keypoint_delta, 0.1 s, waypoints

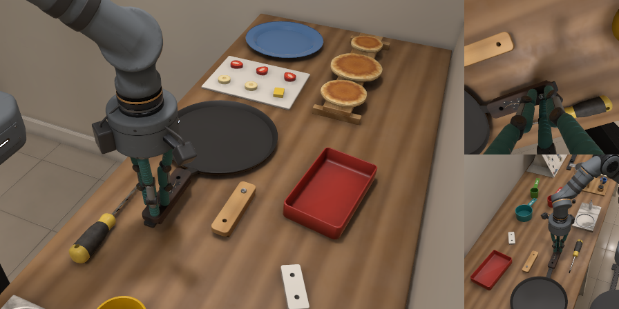R -123 583 556, 1 100 0, -2 0 -100, 17. Camera 647, 1 65 76, 100 -1 0

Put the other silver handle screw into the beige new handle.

R499500500502500499499500499
